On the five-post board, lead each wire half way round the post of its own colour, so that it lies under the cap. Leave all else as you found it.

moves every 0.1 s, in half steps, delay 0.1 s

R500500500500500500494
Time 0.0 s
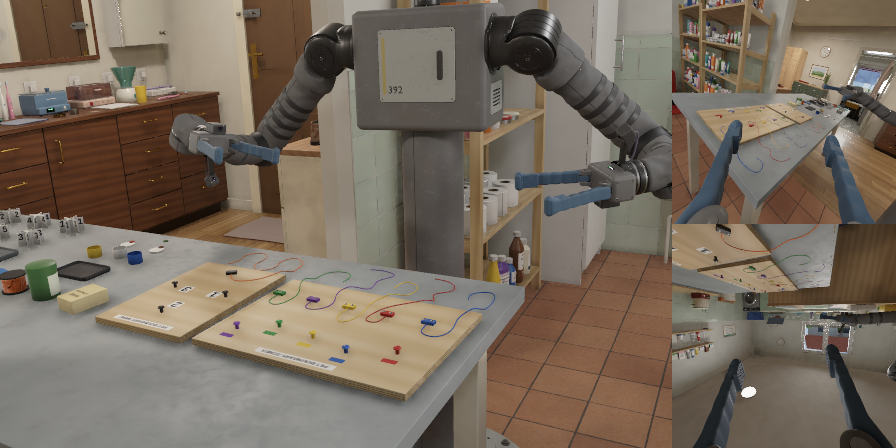C517 R452567597563509423575517563124e444585721 L580581544401507490489491599124e672581629

R504506495508502502500
R510516488520506504484
R518530476537512509500
R526544464551518511487
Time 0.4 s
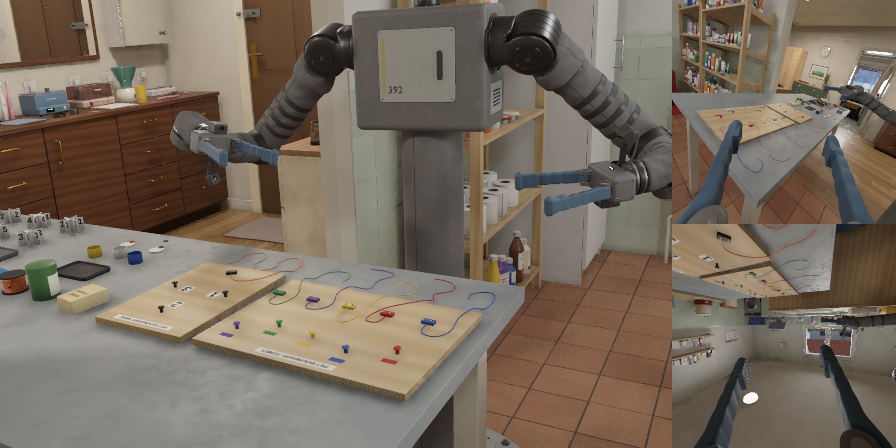C517 R453570596560518422577512563108e441582721 L580581544401507490489491599124e672581629

R533552456562526515500e420428482
R536558452566534516486e411424456
R536560450564542516500e414436425
R534560450560546514500e433470391
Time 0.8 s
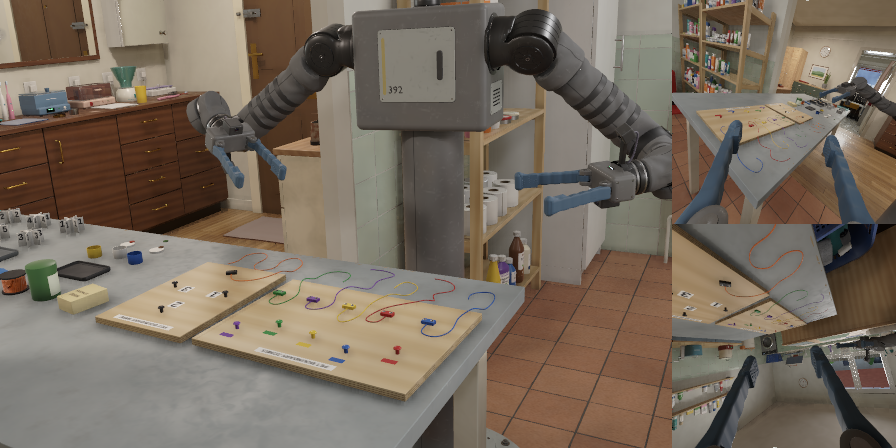C517 R459580587544552427586497550081e427571715 L580581544401507490489491599124e672581629

R533562447556552515485e456504357
R534564444554558515500e479526324
R535560446546558514483e489520319
R531546453532550512500e486492347
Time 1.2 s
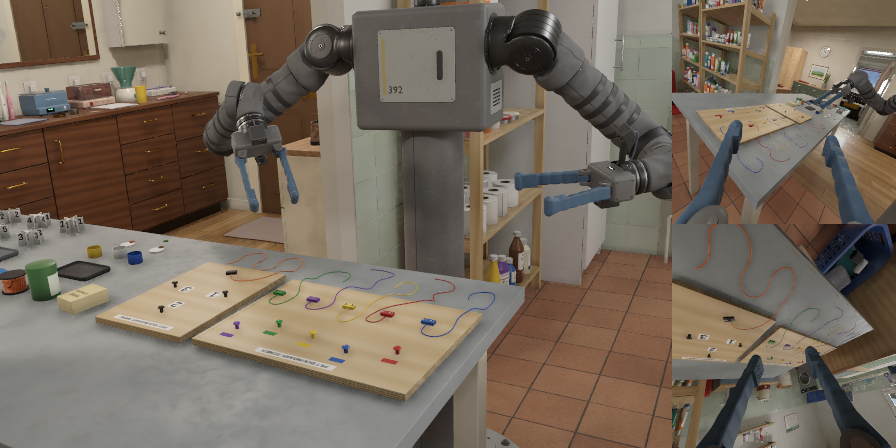C517 R465591578518577439598492519051e421573688 L580581544401507490489491599124e672581629

R526534464522540509500e464442378
R523530472517532507500e449398392
R520532475515530505500e449374394
R520536475516530503482e464368386
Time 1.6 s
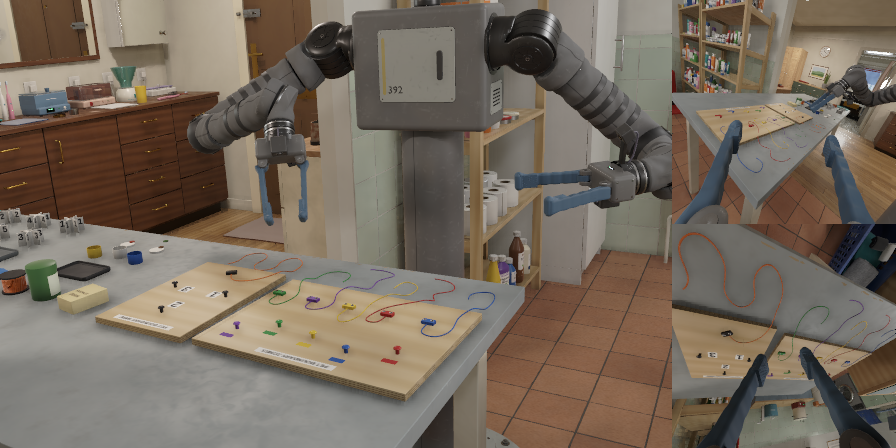C517 R470597572501584446600496496050e414560668 L580581544401507490489491599124e672581629

R522542469514538502500e486370368
R526548464514544502500e513384355
R527550460514548502489e536412354
R528550458510548501500e553444368
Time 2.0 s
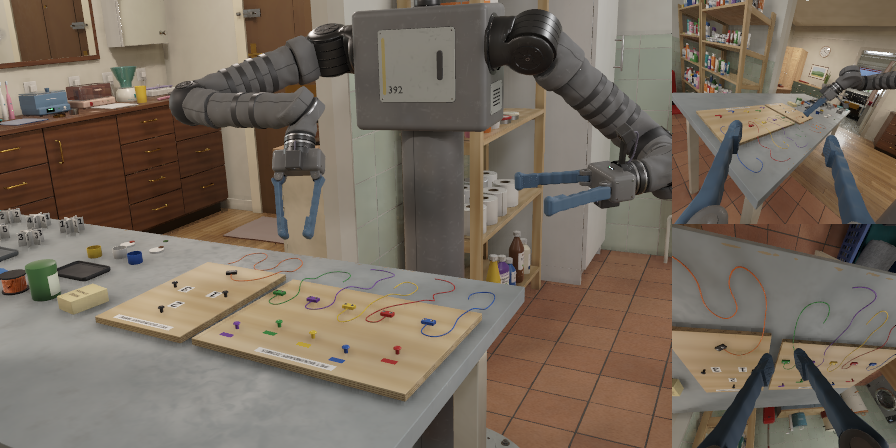C517 R474605566487588454596499472021e415540644 L580581544401507490489491599124e672581629

R529548459506546500500e560470387
R524534470502532499500e546486424
R514516483500518500500
R504504495500506500500
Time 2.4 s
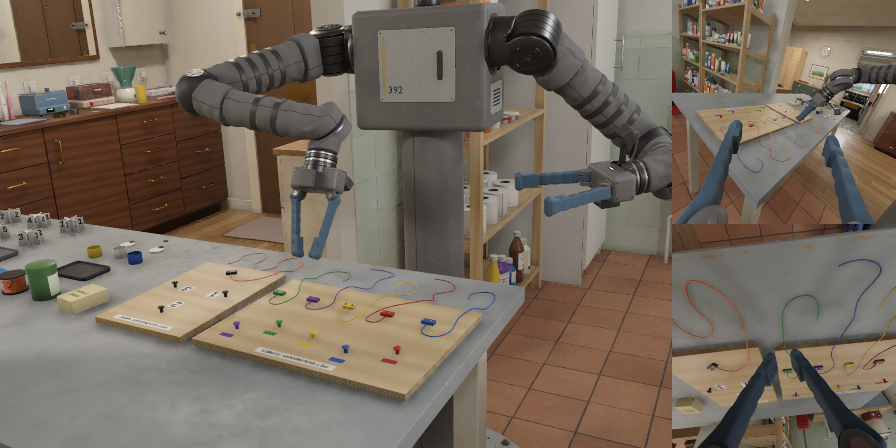C517 R478611560478589460588500452021e423536629 L580581544401507490489491599124e672581629

hold
hold
hold
R499518498500502500497e503504497
R499534496500504500500e507504490
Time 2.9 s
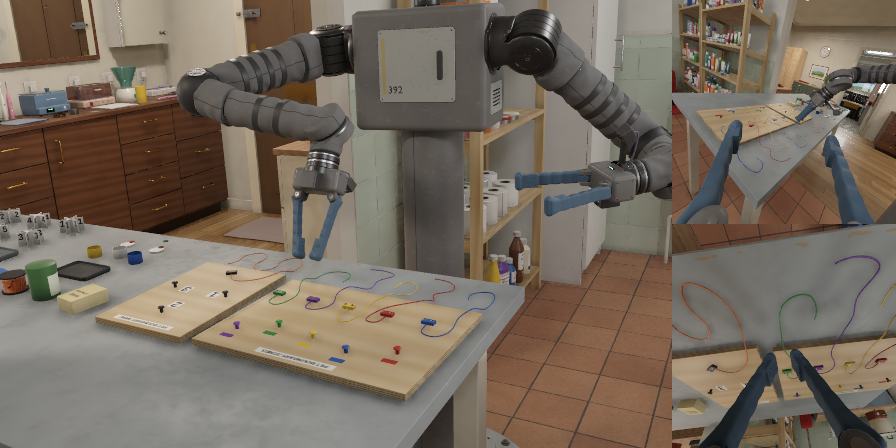C517 R478611560478589460587500452021e423536628 L580581544401507490489491599124e672581629

R499548496500506500500e513506485
R501552496e513504485
R501544496e510504486
R501534498e507502492
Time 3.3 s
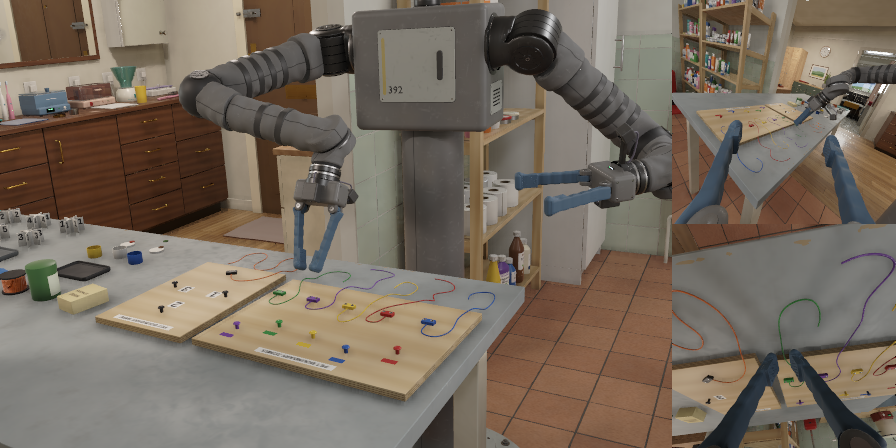C517 R478618559477589461586500449018e425537626 L580581544401507490489491599124e672581629

R500520500
R500510500
hold
hold
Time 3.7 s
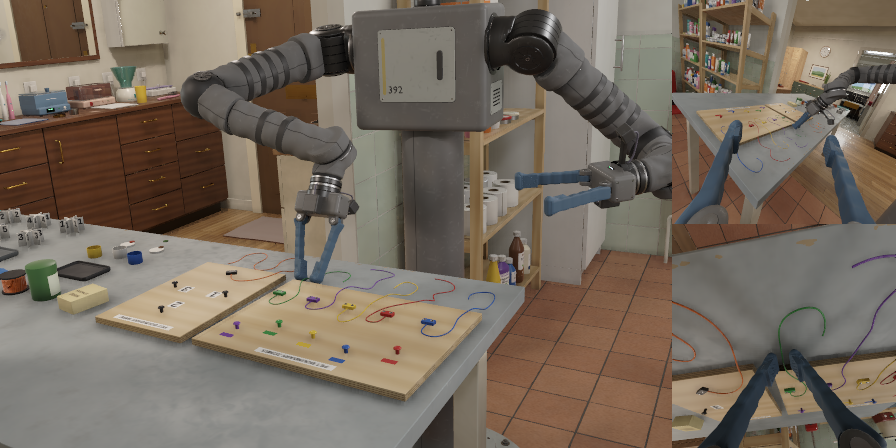C517 R478622559477589461586500449018e426537625 L580581544401507490489491599124e672581629

R500504500
R500508500
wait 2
Re504494495
R500506500501502498491
R500506500501502498491
R500506500500500500491
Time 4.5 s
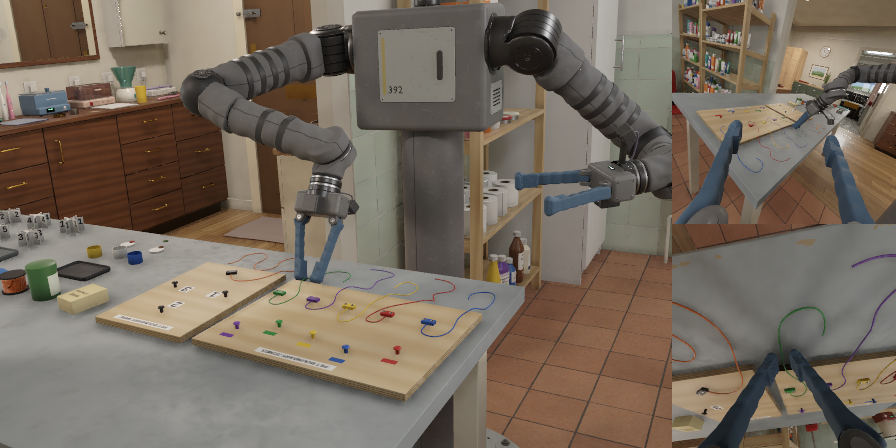C517 R478622559477589461586500449018e426536625 L580581544401507490489491599124e672581629

hold
hold
R501506498500500500495
hold
hold
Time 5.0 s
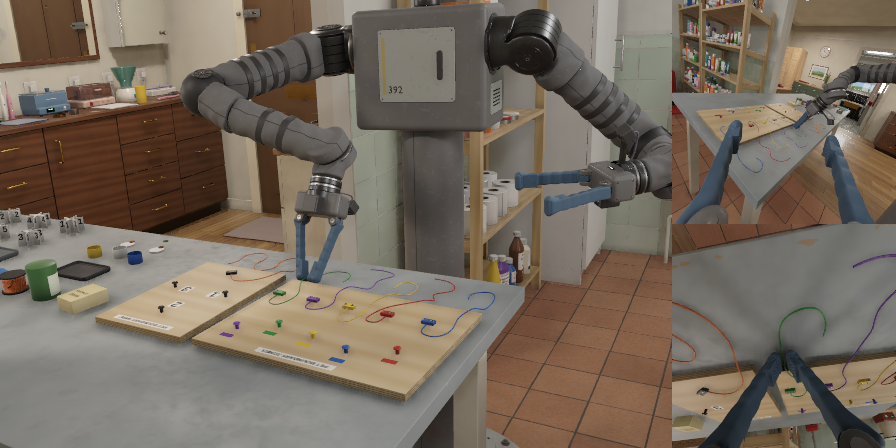C517 R478623559476589461586500449009e426536625 L580581544401507490489491599124e672581629

hold
R500504500
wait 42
R503488497501502498500e503476490
R510472488500508494500e507460483
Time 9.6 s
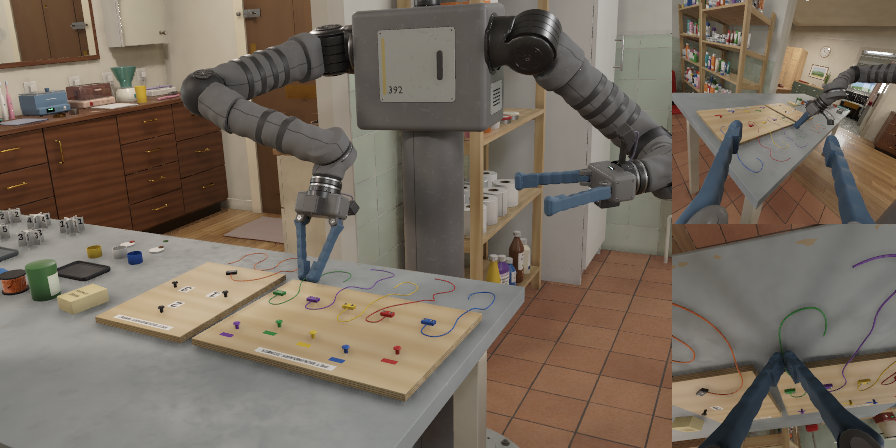C517 R478623559477589461586500449001e426536624 L580581544401507490489491599124e672581629

R526454464495528482500e513468477
R540448439490552470500
R545452407486576456500e536514465
R542462385485590447500e543524461
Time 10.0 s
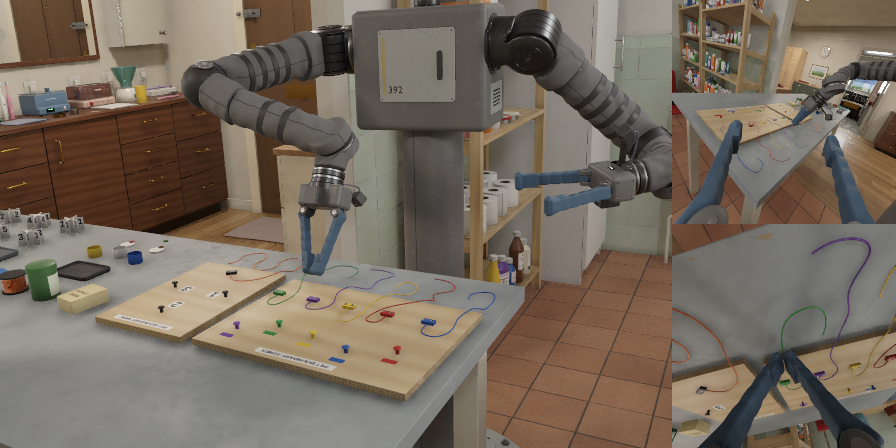C517 R483616552480590462573488433001e430533619 L580581544401507490489491599124e672581629

R527474372487600441500e547538464
R510484367487604440500
R492494370489606440500
R476498373490608443500
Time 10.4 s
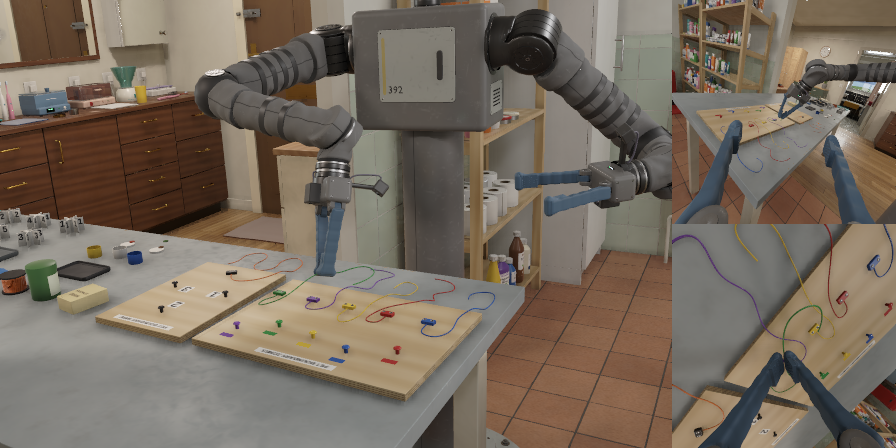C517 R487611533488593464525468408001e436538614 L580581544401507490489491599124e672581629

R462498378494610444500
R451496380496610444500
R439496385495610448500
R432500389496610453500
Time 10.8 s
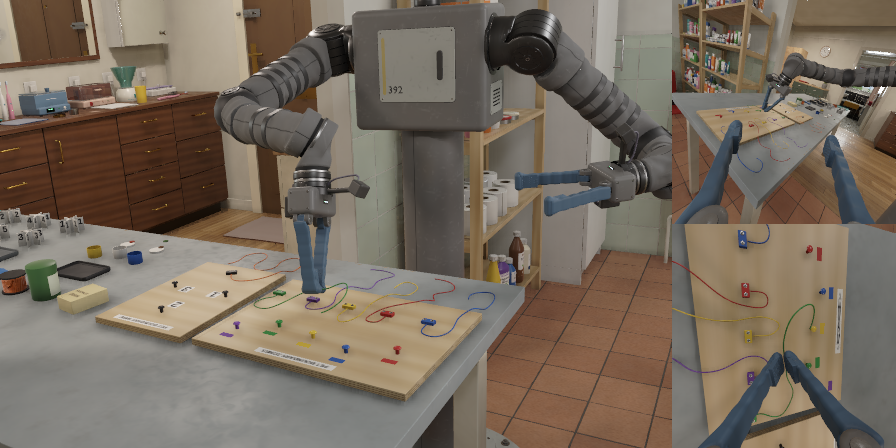C517 R481610509498594467446471421001e451547607 L580581544401507490489491599124e672581629

R426508402490604457500
R427518417485592466500
R439528439480566475500
R455534455478540485500
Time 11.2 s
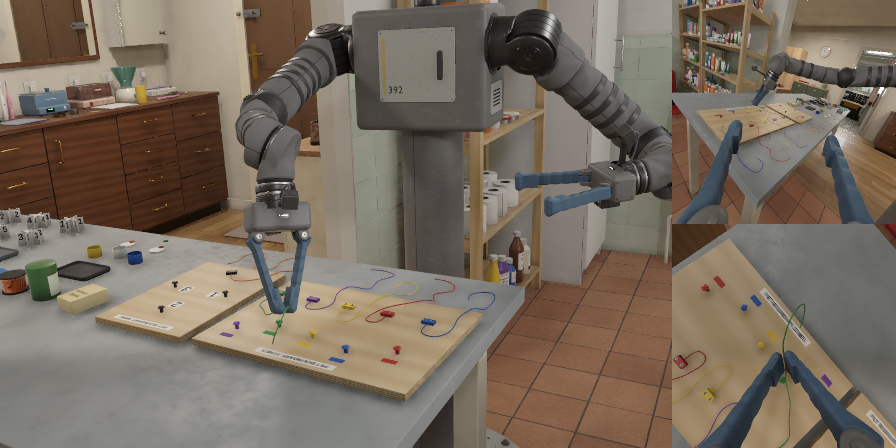C517 R469612493501593463406488468001e463547600 L580581544401507490489491599124e672581629

R473534471480518492500
R486532483484506497500
R495520490
R500510494494500500500
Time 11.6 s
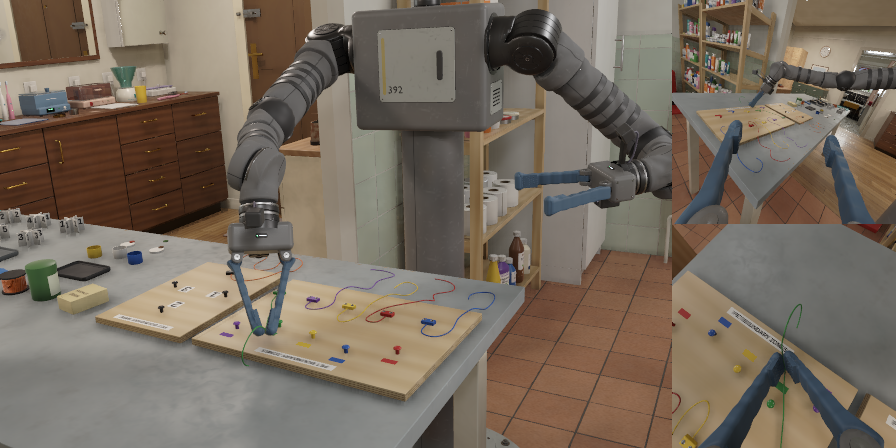C517 R464618489501589454402491481001e463552602 L580581544401507490489491599124e672581629

R500500494496500501500
hold
hold
hold
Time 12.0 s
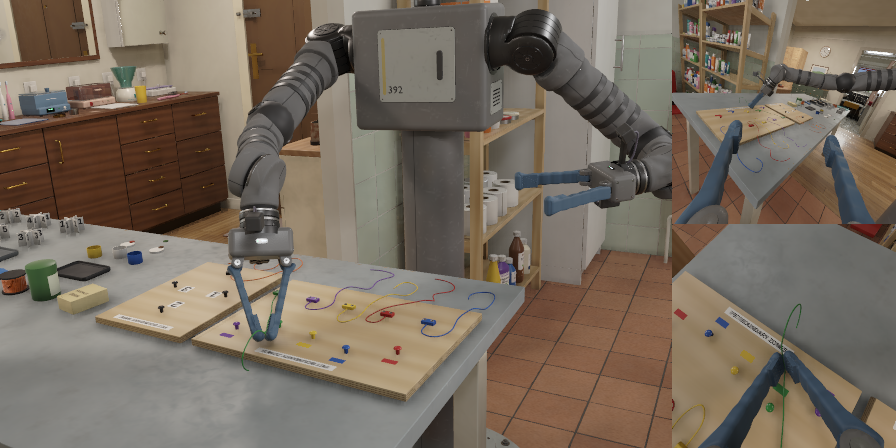C517 R464618488501588452402491481001e463553603 L580581544401507490489491599124e672581629

R509500499500498500500
R520500498
R530502499502496499500
R537502501504494499500
R541500504505482506500
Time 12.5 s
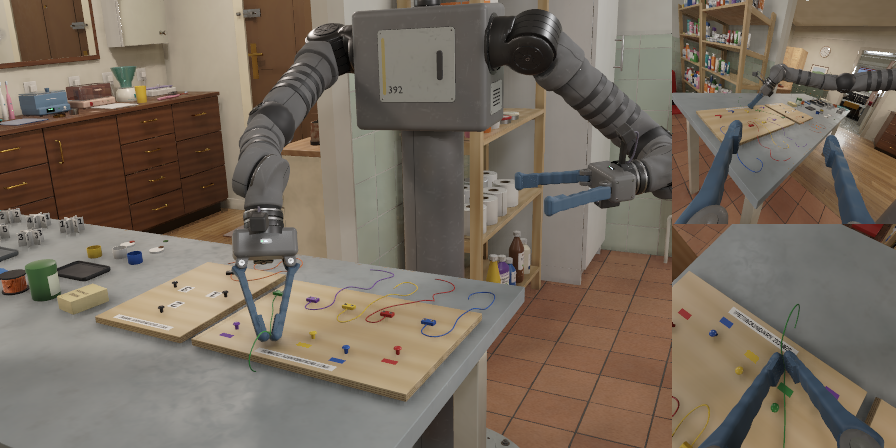C517 R468619488502588453402492480001e464552602 L580581544401507490489491599124e672581629

R543498509507466512500
R543494515510446522500
R541490523512430529500
R539490531512414535500
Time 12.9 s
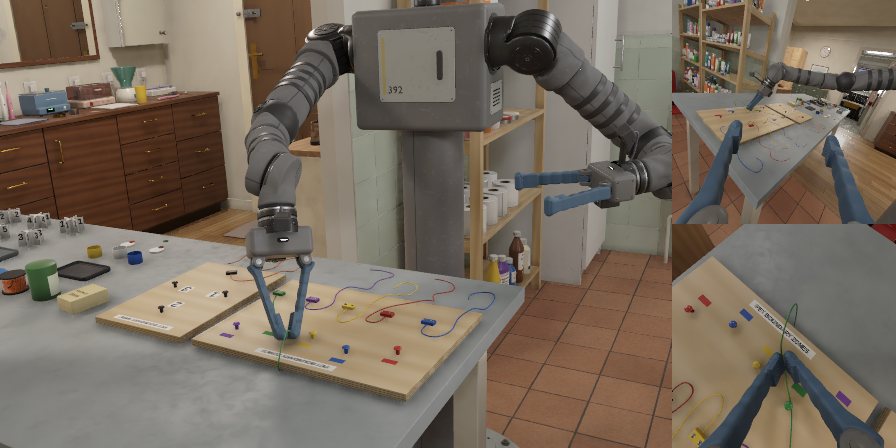C517 R474619490504590457407487465001e466551601 L580581544401507490489491599124e672581629

R536492540511404539500
R528496546507398544500
R520496550502396547500
R511496554500394548500
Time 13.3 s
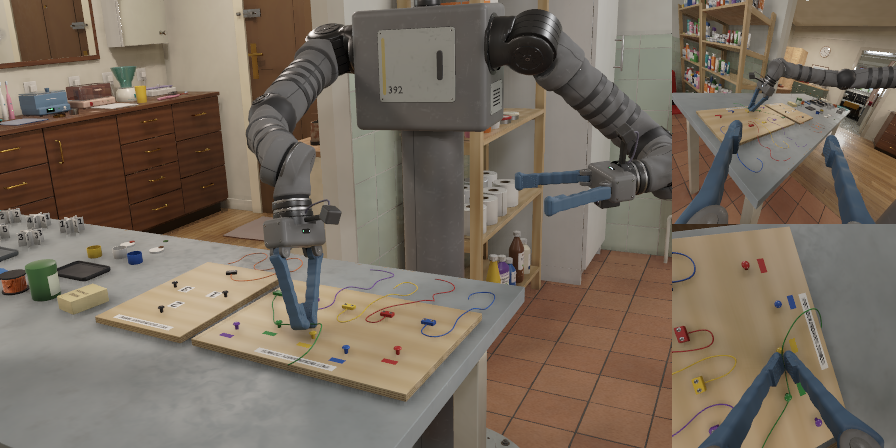C517 R480617497504594465451471418001e461548602 L580581544401507490489491599124e672581629

R504494556500394548500
R494494555502394549500
R489496551504394549500
R480498546509392547500
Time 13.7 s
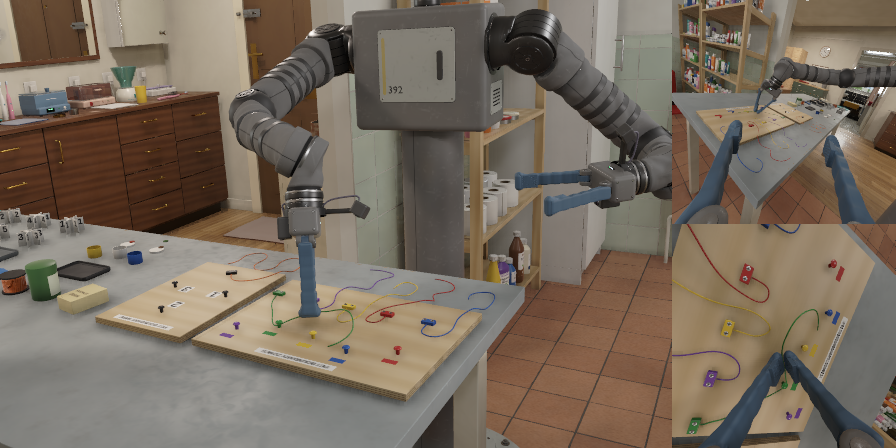C517 R481616506498594465518466408001e450545606 L580581544401507490489491599124e672581629

R472500542512392541500
R465502537516392536500
R463506532519392533500
R458508527522392530500
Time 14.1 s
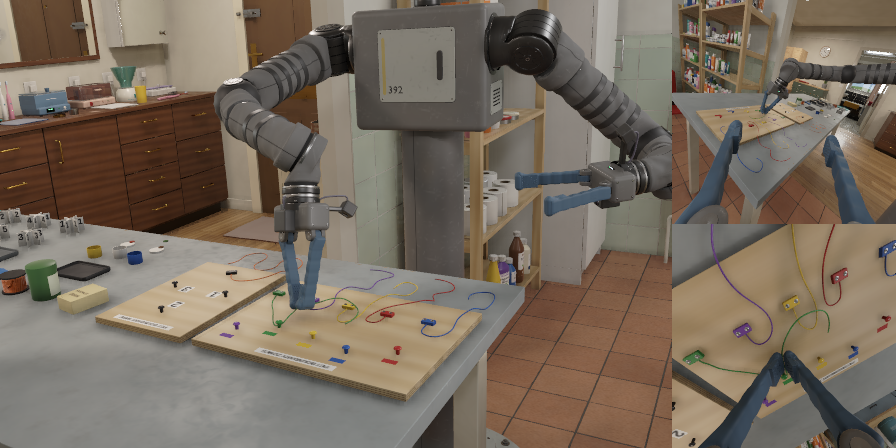C517 R477616512496595468571481432001e446540608 L580581544401507490489491599124e672581629

R456510520521392527500
R454510513520392525500
R455510505518394522500
R458508500513404519500
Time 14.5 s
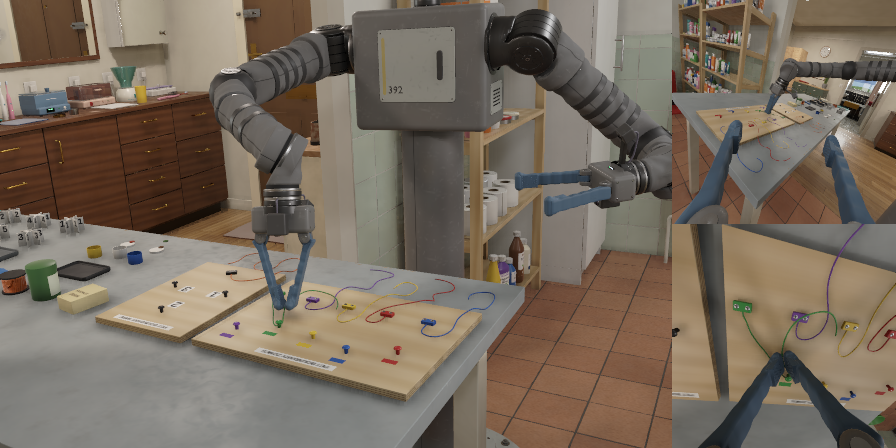C517 R469618516497598479600503496001e445534607 L580581544401507490489491599124e672581629

R466506496510420516500
R476504497505448510500
R488502498503474505500
hold
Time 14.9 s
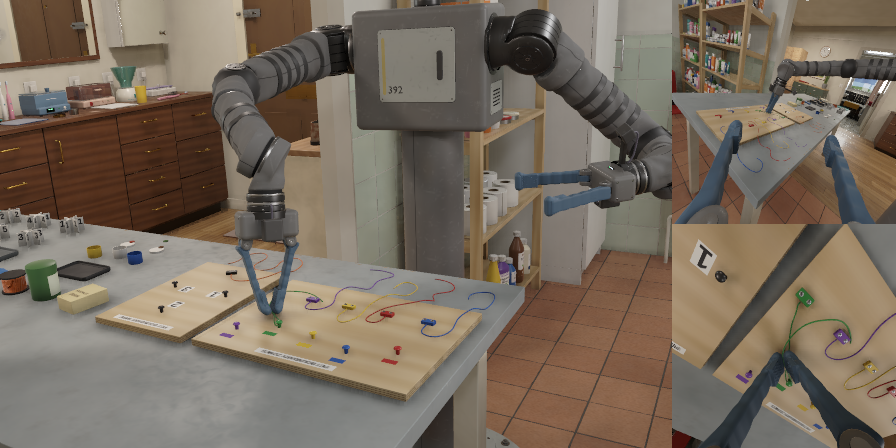C517 R464619515497598483592509539001e447533605 L580581544401507490489491599124e672581629

R498500501500498500500
hold
hold
hold
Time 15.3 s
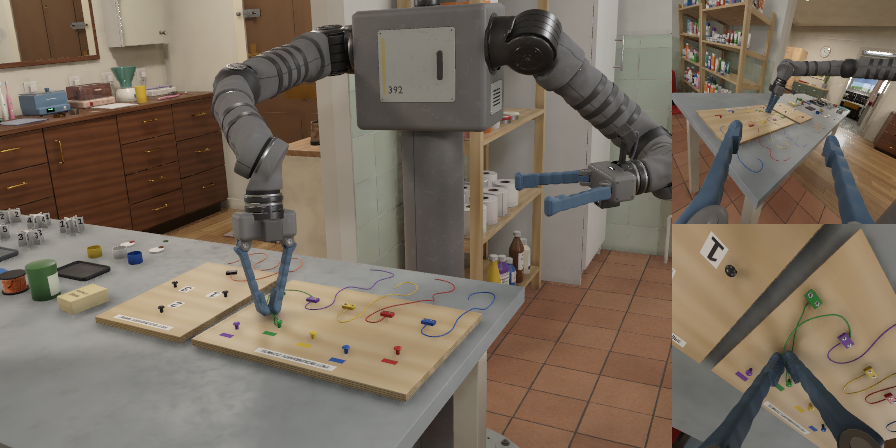C517 R463619515498598483591509541001e447533605 L580581544401507490489491599124e672581629

R498500501500502500536
R497498503
R497490503
R499478504500500500500
R501454504499496502500
R511434505501488504512
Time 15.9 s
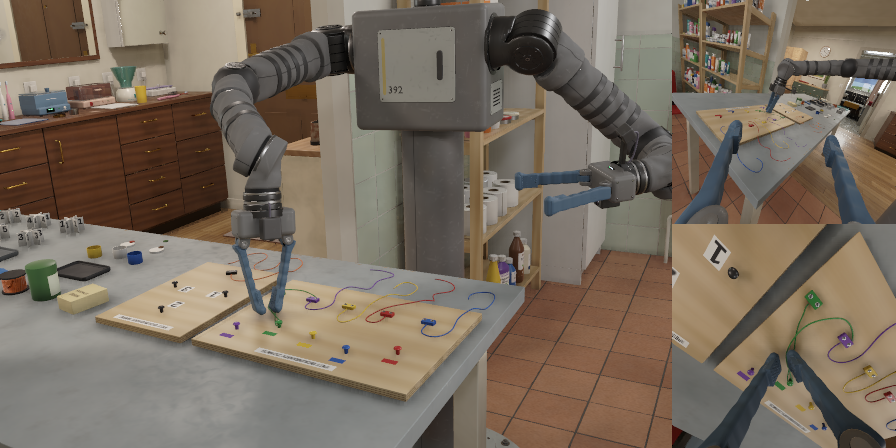C517 R463617516498598483591510541035e445531606 L580581544401507490489491599124e672581629

R528430519500464515500
R546440535501438523494
R564458551501416532500
R572468558503404537500
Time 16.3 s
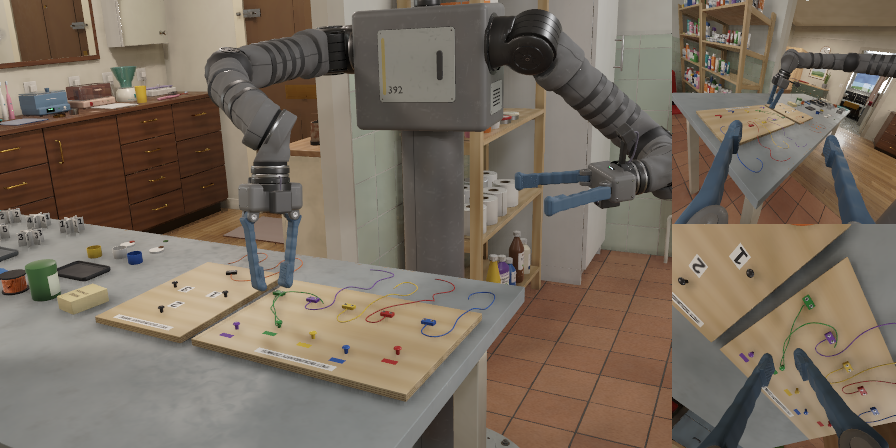C517 R468606519493598481577518562031e442521607 L580581544401507490489491599124e672581629

R577480563508398542500
R577488561511396545495e525446487
R579500562515396546500
R577510563517398545497
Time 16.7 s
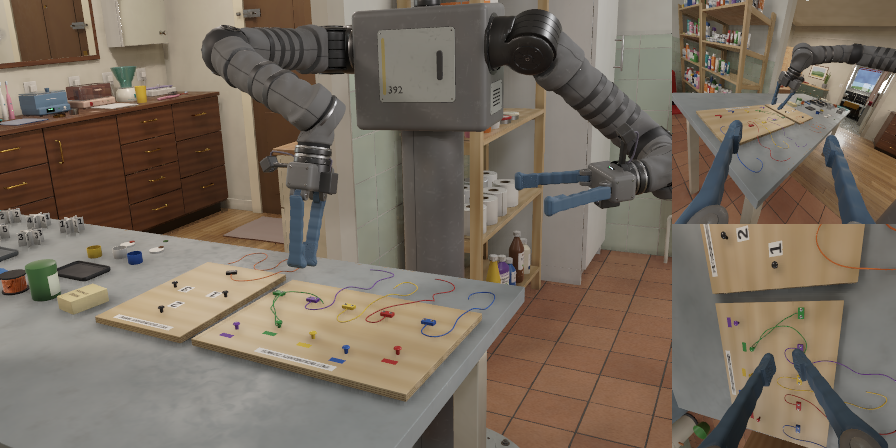C517 R480602528482596477530528591026e444513607 L580581544401507490489491599124e672581629

R579524562521398546500
R577538561523402547500
R567546554522414542500
R555544544519432535500
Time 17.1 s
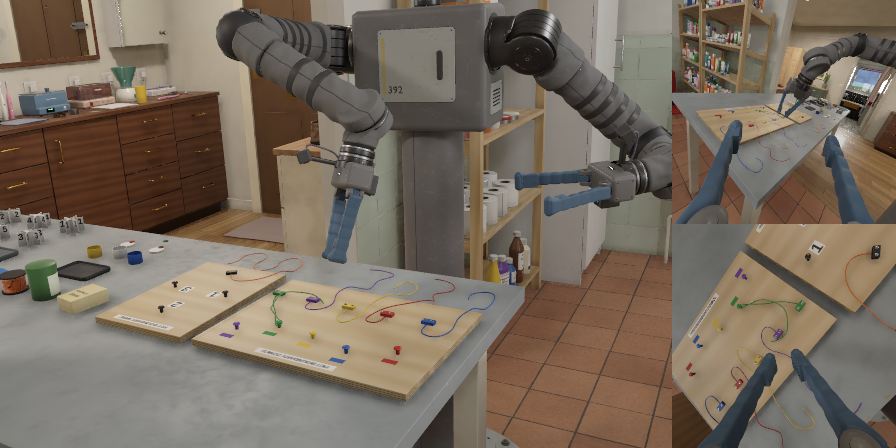C517 R495607540470591472458513590023e458505600 L580581544401507490489491599124e672581629

R534530527512456522500
R517514514507480511497
R505504506503494503500
hold
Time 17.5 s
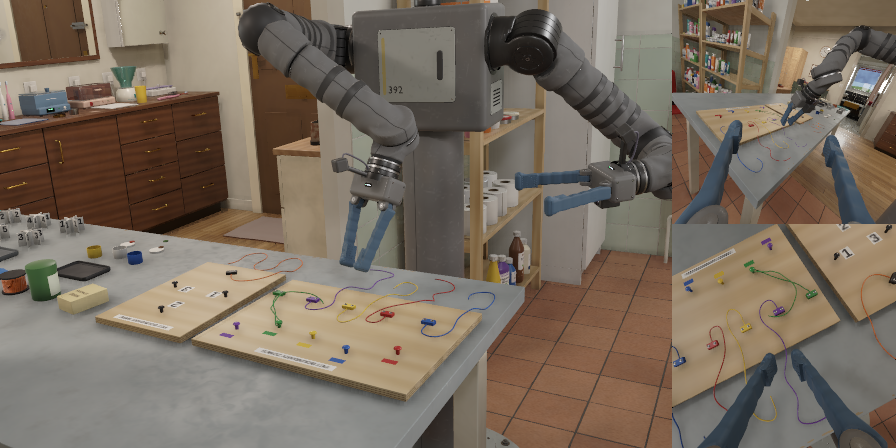C517 R501612545465589471436500577023e464505597 L580581544401507490489491599124e672581629

hold
hold
hold
hold
R501518498
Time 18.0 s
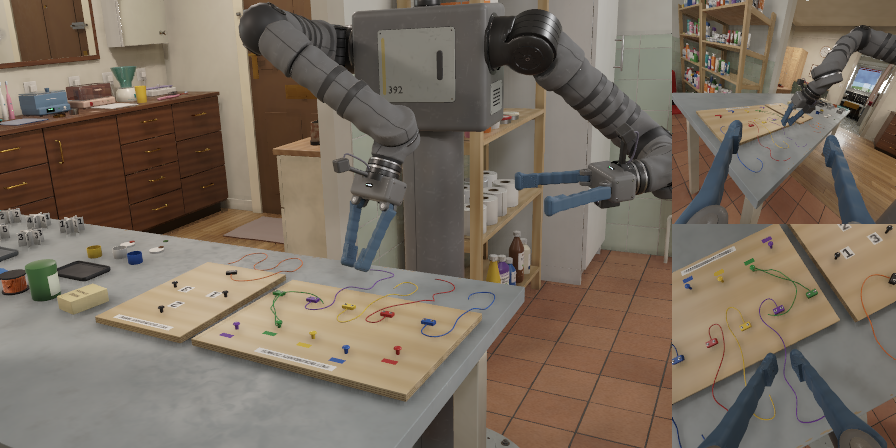C517 R501612545465589471436500577020e464505597 L580581544401507490489491599124e672581629

R501534498500500500497
R501550498
R501552498
R500546500
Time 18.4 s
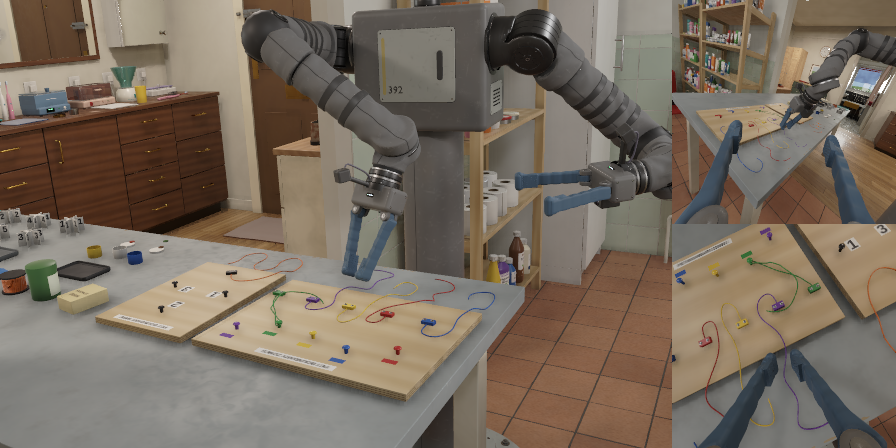C517 R501619545465589471436500577019e465510596 L580581544401507490489491599124e672581629

R500534500
R500520500
hold
hold
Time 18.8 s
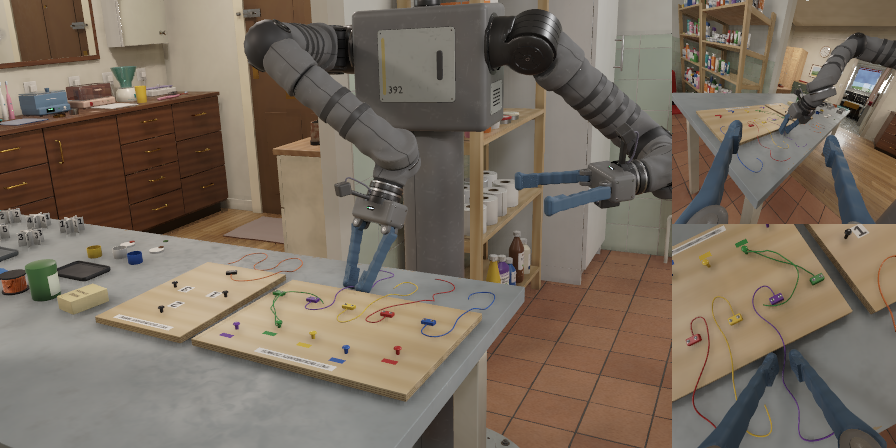C517 R501622545465589471436500577017e466513595 L580581544401507490489491599124e672581629

R500508500500502500491
R500506500500502500491
R500506500500500500491
hold
R500506500500500500492
hold
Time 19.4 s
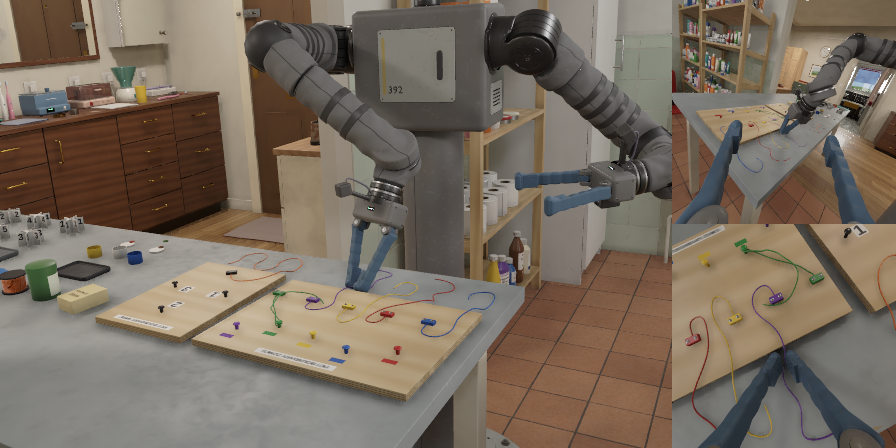C517 R501623545465589471436500577002e466513595 L580581544401507490489491599124e672581629

hold
hold
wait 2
R500502500507500492500
R501502502513500485500
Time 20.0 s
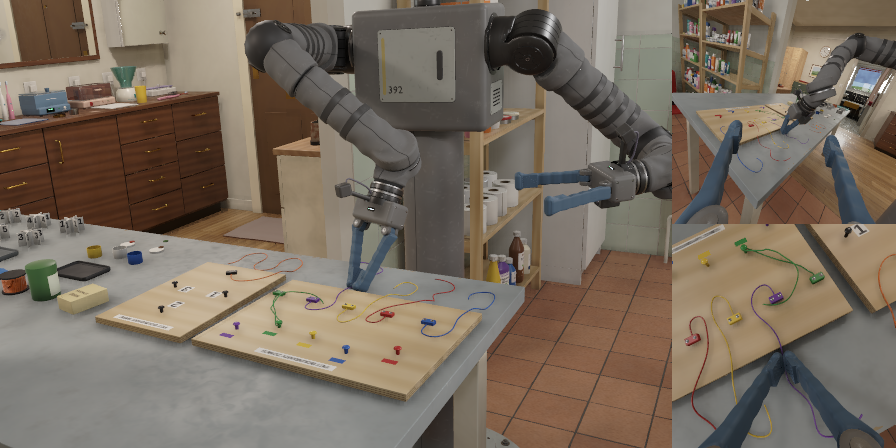C517 R501623545465589471436500577000e466513595 L580581544401507490489491599124e672581629

R503500503520500475500
R505498504524500470500
R506496502528500465500
R506496502530500465500
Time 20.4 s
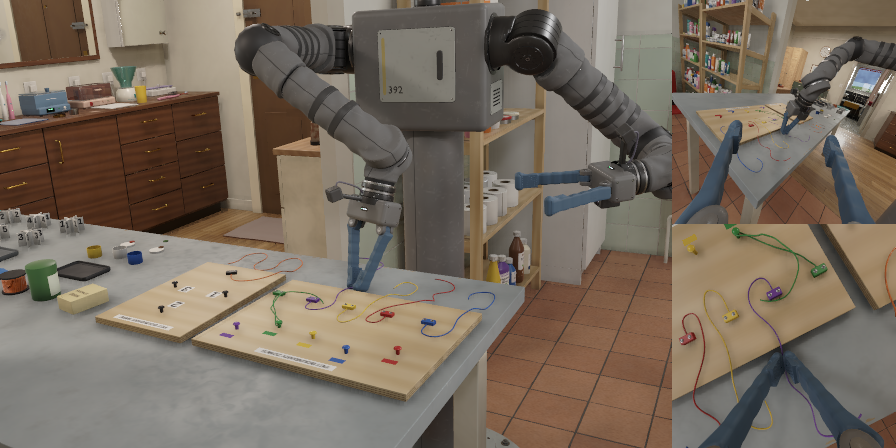C517 R502623545479596482436500577000e458516599 L580581544401507490489491599124e672581629

R506496502526500468500
R506496502521500473500
R503498503514500483500
R501500502507500492517
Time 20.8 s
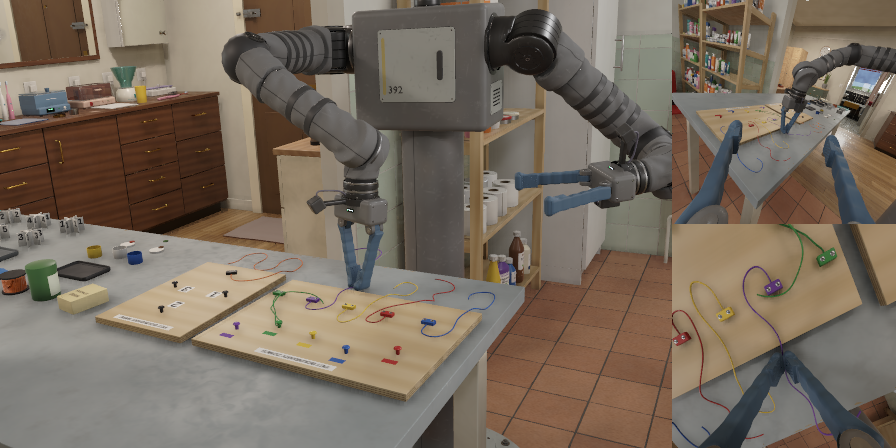C517 R503622546496600497436500577000e453519601 L580581544401507490489491599124e672581629

hold
hold
hold
hold
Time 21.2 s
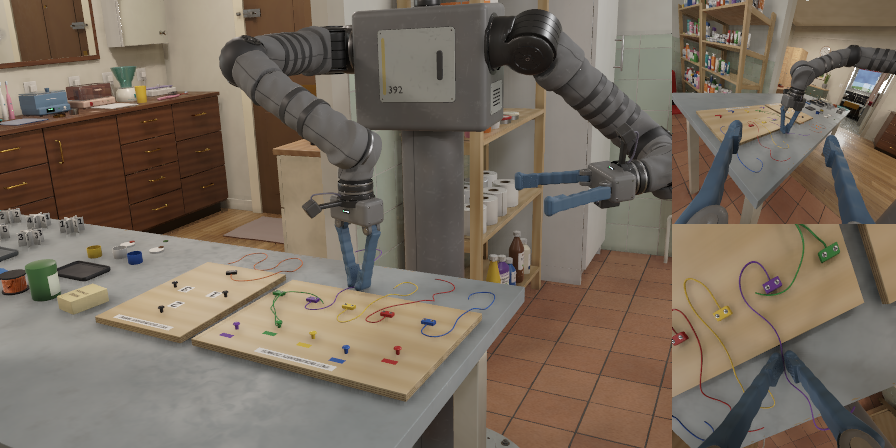C517 R503622546499600499436500577012e452520601 L580581544401507490489491599124e672581629

hold
R500500500500502500500
R506498502496514507500
R511496505489524515500
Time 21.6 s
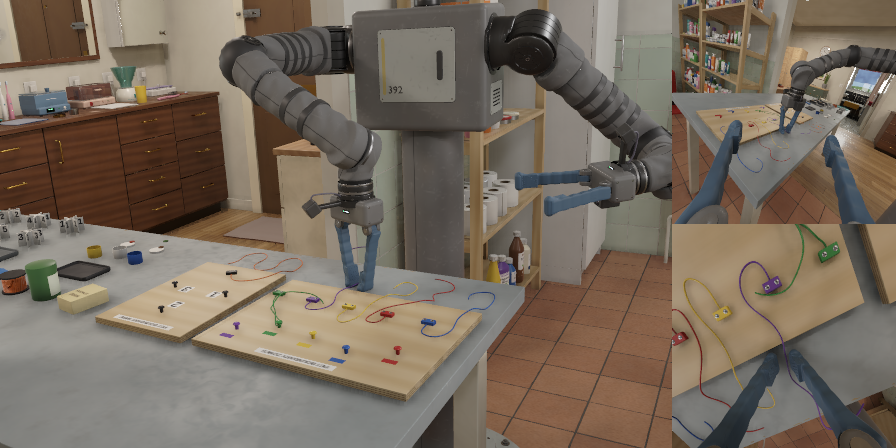C517 R503622546499600499436500577017e452520601 L580581544401507490489491599124e672581629

R517494507480518525500
R520492510475502528500
R518494510477482528500
R514494509482468524500e535474488
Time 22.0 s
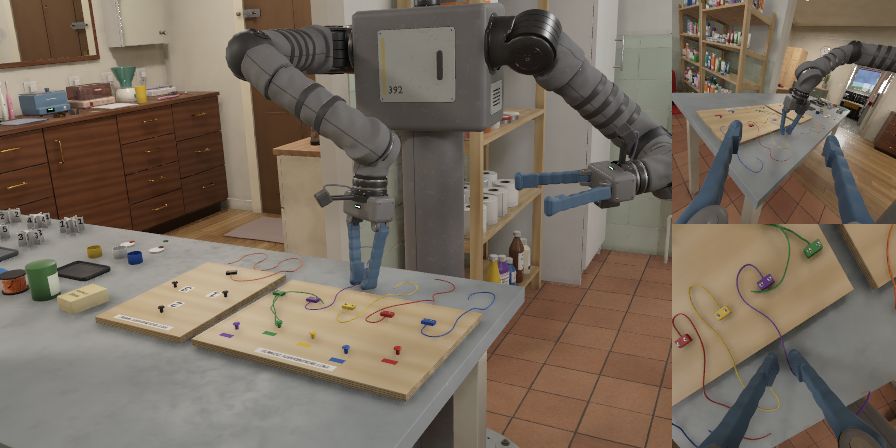C517 R505621547484598488443501582017e459514598 L580581544401507490489491599124e672581629

R509498505488472517500
R503498503495484509483
hold
hold
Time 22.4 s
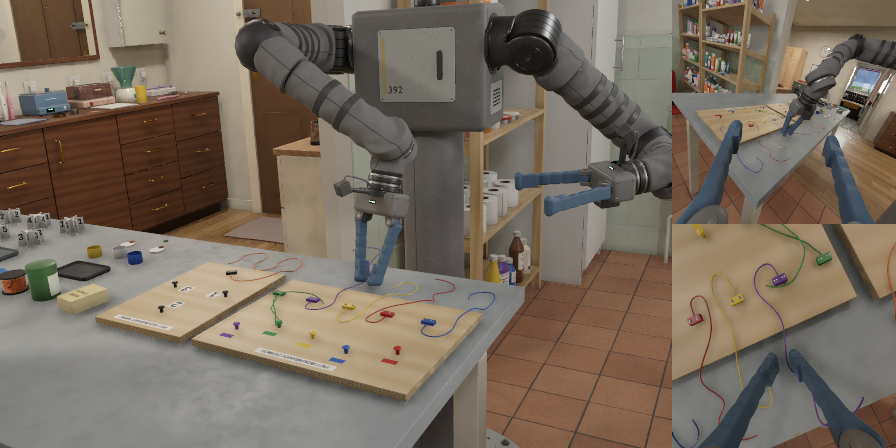C517 R507621548478595479432500573017e462512597 L580581544401507490489491599124e672581629

hold
hold
hold
R502488492497512497500
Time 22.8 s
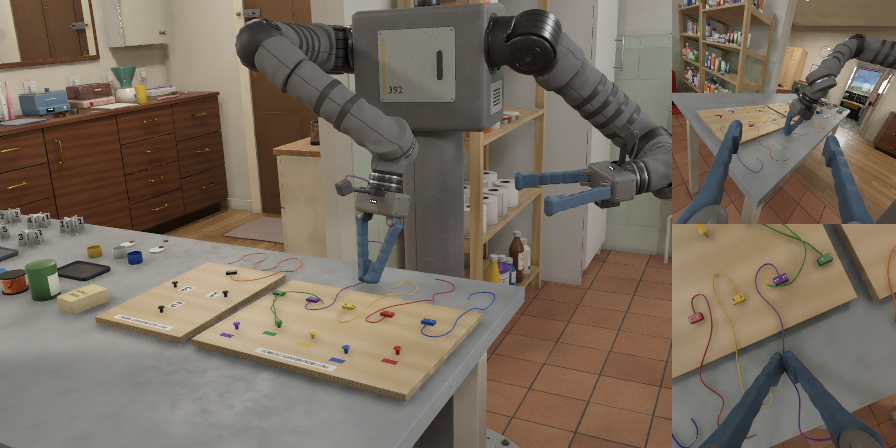C517 R507620548477595479432500573000e462512597 L580581544401507490489491599124e672581629

R506476481494526492500
R507466456488554486500
R503462436482580478500
R494464417477600474500
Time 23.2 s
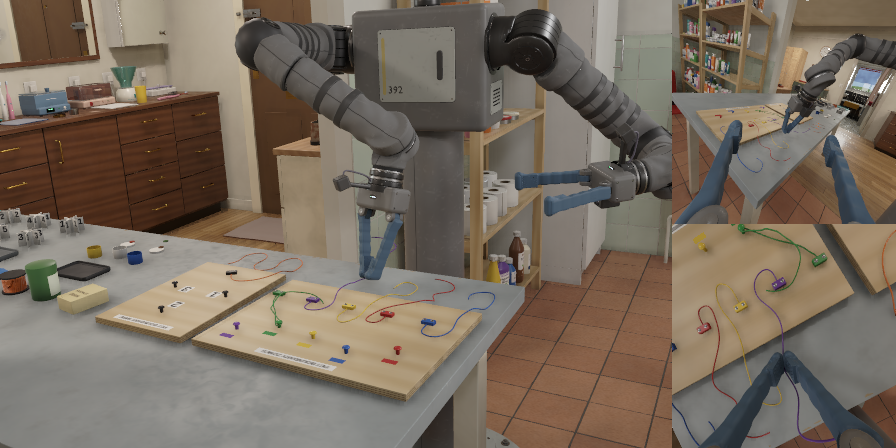C517 R508616544478595479448507585000e462513597 L580581544401507490489491599124e672581629

R482468409476610470500
R469472405476612470500
R455476407476614470500
R444478411478614470500
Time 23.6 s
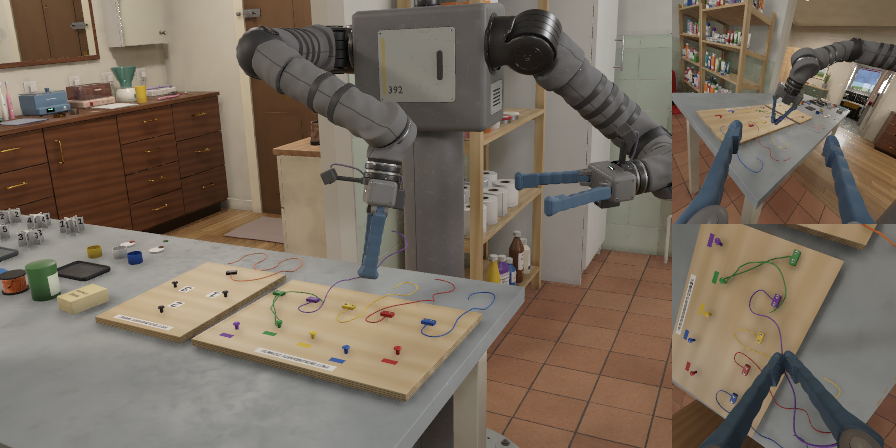C517 R505611530481596479504522598000e462517597 L580581544401507490489491599124e672581629

R434480415478614470500
R424480422478614470500
R416482426478614470500
R405486433480614471500
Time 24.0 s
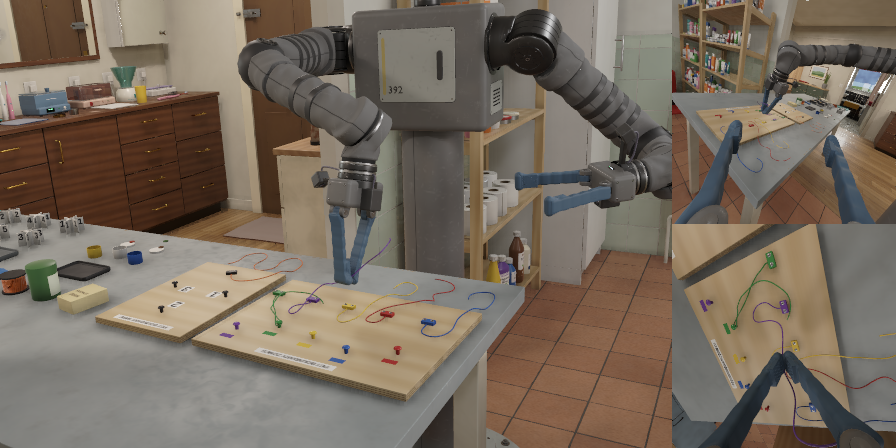C517 R493607514484597479574525562000e462523597 L580581544401507490489491599124e672581629

R395492439482614471500
R384496448481612473500
R373498457481610473500
R365502469480606475500
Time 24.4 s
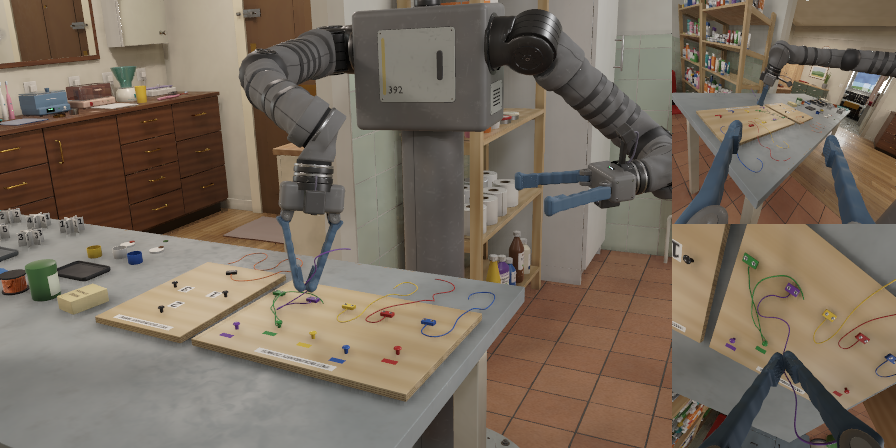C517 R477606505487597479599515506000e462527597 L580581544401507490489491599124e672581629

R360508480480600477500
R360512492479586481500
R365518502479570487500
R389528506483546495500
